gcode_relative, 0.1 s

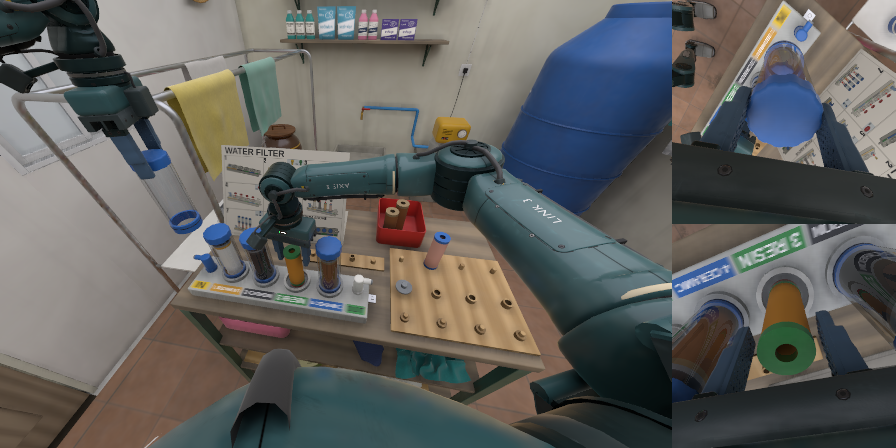R 477 4 136, 0 1 -100, 49 87 1, 56. L 541 217 378, 0 0 -100, 100 1 0, 57. Base. Head -13 42. Camera 111 -18 562, 72 -17 -67, -22 -98 0

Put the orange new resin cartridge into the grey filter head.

T1 G91 G1 X0.1 Y-0.1 Z10.8
T2 G91 G1 X0.0 Y0.0 Z0.0 A0.0 B0.0 C0.0 S47.2
